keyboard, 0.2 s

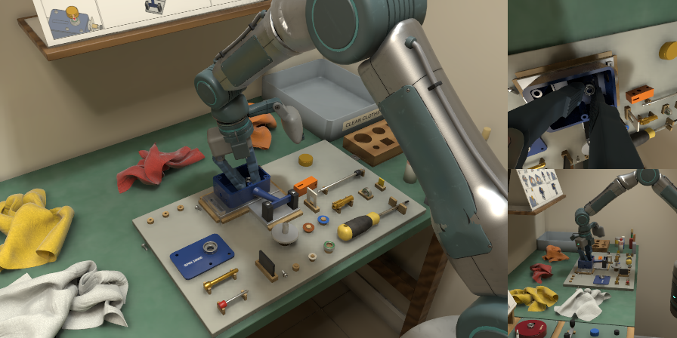R 0 639 796, 24 97 3, 97 -24 11, 15. Base. Camera 695, 0 60 80, 100 0 0

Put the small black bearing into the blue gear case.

> f2 x3
